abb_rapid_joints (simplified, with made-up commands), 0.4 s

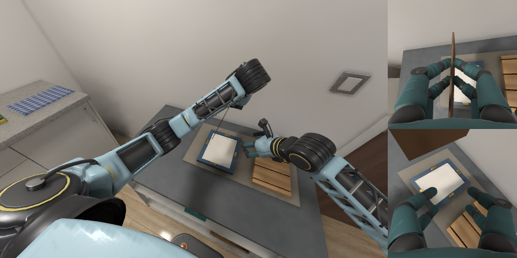R joints 50 37 -55 119 45 -71 101, 514 -23 231, 54 45 -71, 77 -61 19, 50, tips 19 -33 131, 19 33 131, -19 33 131, -19 -33 131. L joints 62 5 -42 86 9 -109 121, 626 98 319, 61 22 -76, 2 -96 -27, 0, tips 19 6 130, 19 -7 130, -19 -6 130, -19 6 130. Torso joints 760. Base. Head 26 46. Camera 129 38 641, 62 30 -72, 44 -90 0
T_ROB_R: MoveAbsJ [49.8,36.7,-54.6,119.5,44.9,-71.4,101.3], v10, fine, tool0;
T_ROB_R: g_MoveTo 50.3;
T_ROB_R: Set_thumb [18.6,-33.2,131.0];
T_ROB_R: Set_index [18.6,33.3,131.1];
T_ROB_R: Set_middle [-18.6,32.8,131.1];
T_ROB_R: Set_ring [-18.6,-33.3,131.1];
T_ROB_L: MoveAbsJ [62.4,5.1,-41.8,86.2,9.1,-108.9,120.5], v10, fine, tool0;
T_ROB_L: g_MoveTo 0.0;
T_ROB_L: Set_thumb [18.6,6.2,130.2];
T_ROB_L: Set_index [18.6,-6.8,130.0];
T_ROB_L: Set_middle [-18.6,-6.4,130.2];
T_ROB_L: Set_ring [-18.6,6.3,130.2];
Set_torso [760.3];
Set_base [0.0,0.0,0.0];
Set_head [25.9,45.9];

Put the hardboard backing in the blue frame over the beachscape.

T_ROB_R: MoveAbsJ [49.4,37.6,-54.3,119.9,45.1,-70.9,101.1], v60, fine, tool0;
T_ROB_R: g_MoveTo 50.5;
T_ROB_R: Set_thumb [18.6,-33.2,131.5];
T_ROB_R: Set_index [18.6,34.3,131.5];
T_ROB_R: Set_middle [-18.6,33.7,131.5];
T_ROB_R: Set_ring [-18.6,-34.3,131.5];
T_ROB_L: MoveAbsJ [62.9,4.3,-42.3,85.3,8.9,-109.0,120.8], v80, fine, tool0;
T_ROB_L: Set_thumb [18.6,-10.0,122.0];
T_ROB_L: Set_index [18.6,19.1,114.0];
T_ROB_L: Set_middle [-18.6,23.5,109.2];
T_ROB_L: Set_ring [-18.6,-21.3,111.9];
Set_base [-0.1,18.6,1.8];
